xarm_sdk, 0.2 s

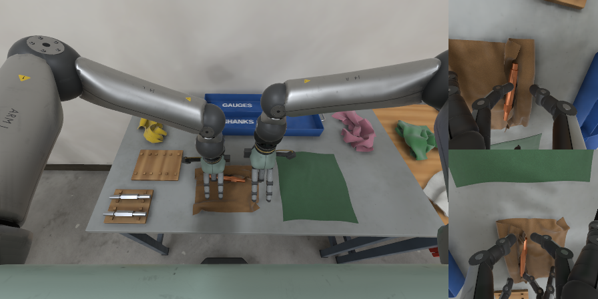R 452 -118 77, -1 0 -100, -100 0 1, 23, tips 0 -21 145, 23 102 129, 0 20 147, -23 103 129. L 479 34 53, 24 0 -97, 97 0 24, 27, tips 0 20 145, 23 -102 129, 0 -25 149, -23 -103 129. Base. Head 0 54. Camera 129 -1 668, 58 0 -82, 0 -100 0
right.set_servo_cartesian([452.3, -117.6, 76.7, 179.4, 0.1, -90.0])
right.set_gripper_position(158)
right.move_thumb(0.0, -21.3, 145.2)
right.move_index(23.0, 102.5, 129.0)
right.move_middle(0.0, 19.9, 147.0)
right.move_ring(-23.0, 102.8, 129.0)
left.set_servo_cartesian([479.3, 33.8, 53.2, 166.2, 0.1, 89.7])
left.set_gripper_position(181)
left.move_thumb(0.0, 19.9, 145.0)
left.move_index(23.0, -102.3, 129.1)
left.move_middle(0.0, -24.5, 148.6)
left.move_ring(-23.0, -102.7, 129.1)
base.move(0.0, 0.0, 0.0)
head.move(0.0, 54.4)

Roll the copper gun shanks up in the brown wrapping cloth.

right.set_servo_cartesian([452.1, -117.5, 76.9, 179.5, 0.1, -90.0])
right.set_gripper_position(156)
right.move_thumb(0.0, -20.7, 145.1)
right.move_index(23.0, 102.5, 128.9)
right.move_middle(0.0, 19.2, 146.9)
right.move_ring(-23.0, 102.9, 129.3)
left.set_servo_cartesian([476.7, 40.6, 58.6, 167.6, 0.1, 89.7])
left.set_gripper_position(162)
left.move_thumb(0.0, 20.1, 144.9)
left.move_index(23.0, -102.8, 128.6)
left.move_middle(0.0, -20.3, 147.1)
left.move_ring(-23.0, -102.8, 129.4)
base.move(0.1, 0.0, 0.0)
head.move(-0.2, 54.4)
